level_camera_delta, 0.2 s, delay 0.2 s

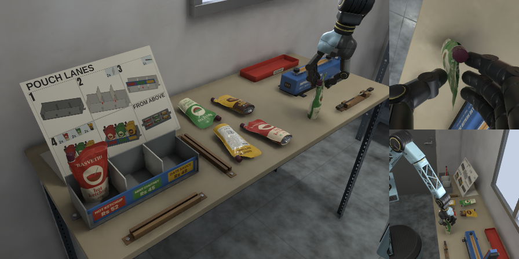R 449 495 1038, -11 99 8, -86 -14 50, 21, tips 0 -22 176, 30 22 178, 0 22 178, -30 22 178. Base. Camera 642, 0 56 83, 100 0 0

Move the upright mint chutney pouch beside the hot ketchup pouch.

R500500500500500500491t500505500i500494500m500494500r500495500 B500500500
